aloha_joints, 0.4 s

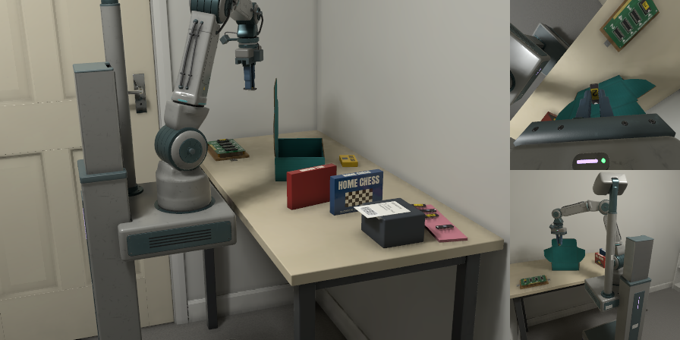R joints -15 15 43 94 -11 76 -80, 360 348 283, 0 -1 -100, 65 76 0, 13. Torso joints 449. Base. Camera -221 -1582 635, 28 91 -30, 95 -30 -3
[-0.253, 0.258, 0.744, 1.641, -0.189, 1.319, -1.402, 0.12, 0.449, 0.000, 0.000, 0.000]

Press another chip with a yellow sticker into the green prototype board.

[-0.399, 0.485, 0.806, 1.603, -0.375, 1.214, -1.476, 0.00, 0.449, 0.000, 0.000, 0.000]
